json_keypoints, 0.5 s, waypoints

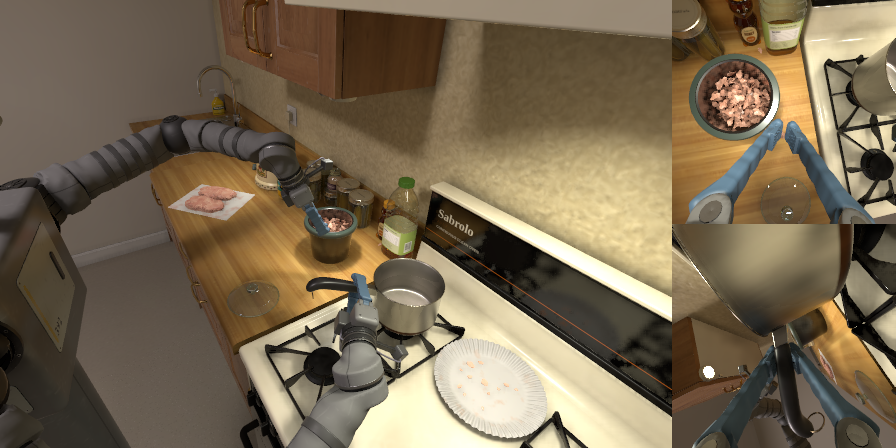R 660 -107 152, 45 89 -7, -29 8 -95, 10. L 667 110 167, 42 -7 -91, -16 -99 0, 5. Camera 355 -624 704, 36 75 -55, 91 -42 2
{"right": {"points": [606.7, -213.8, 159.3, 664.7, -107.9, 166.0, 655.8, -105.5, 137.0]}, "left": {"points": [616.6, 117.5, 275.5, 664.6, 97.2, 166.7, 668.7, 122.0, 166.8]}}

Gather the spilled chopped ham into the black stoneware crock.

{"right": {"points": [606.5, -213.8, 160.3, 663.0, -107.5, 162.4, 657.3, -106.0, 142.9]}, "left": {"points": [671.9, 191.4, 265.0, 709.4, 169.4, 152.3, 715.0, 196.3, 152.3]}}
